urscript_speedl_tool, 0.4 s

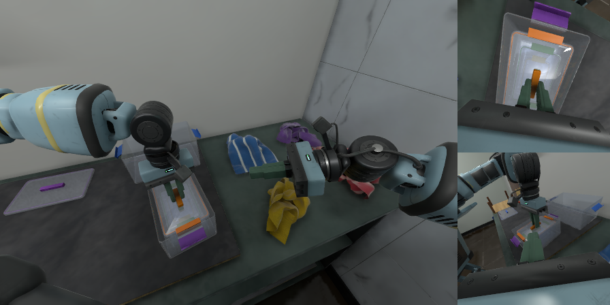R 58 269 251, -96 27 9, 10 0 100, 0. L -137 373 268, 3 100 -7, -87 -1 -48, 12. Base. Camera 485, 0 65 76, 100 0 0

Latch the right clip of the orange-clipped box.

speedl(in_tool([0.000, 0.000, 0.000, 0.00, 0.00, 0.00]), a=5) # right
rq_move(255) # right
speedl(in_tool([0.000, 0.000, 0.002, 0.00, 0.00, 0.00]), a=5) # left
rq_move(180) # left
set_base([0.000, 0.000, 0.000])
